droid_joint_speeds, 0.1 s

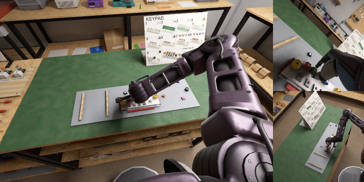R joints 94 47 -123 128 31 -77 114, 454 -159 59, 5 -2 -100, 96 -26 6, 9, tips 12 22 105, 13 49 107, 6 38 53, -8 36 48, -18 35 43. Torso joints 722. Base. Head -24 52. Camera 120 -33 557, 57 -25 -78, -40 -92 0

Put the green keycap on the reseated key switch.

[0.07, 0.08, 0.02, 0.05, 0.06, 0.04, -0.10, 0.72, -0.004, 0.020, 0.001, 0.003, -0.014, -0.003, 0.000, 0.004, 0.012, 0.000, -0.005, 0.011, 0.005, -0.010, 0.011, 0.000, 0.000, 0.000, 0.00, 0.00, 0.00]
